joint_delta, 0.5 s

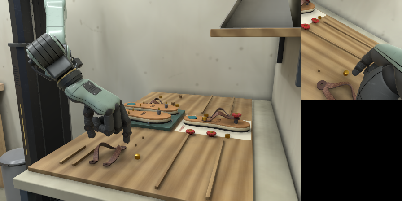R joints 34 40 64 36 -89 -47, 693 -252 77, -7 18 -98, 94 35 0, 57, tips 20 4 149, 20 108 150, 8 52 89, -13 48 79. Torso joints 667. Base. Camera 1212 -689 343, -63 74 -25, 76 65 0

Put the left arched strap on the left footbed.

R503505484501508493501t500499500i500501500m500500500r500500499 B500500500
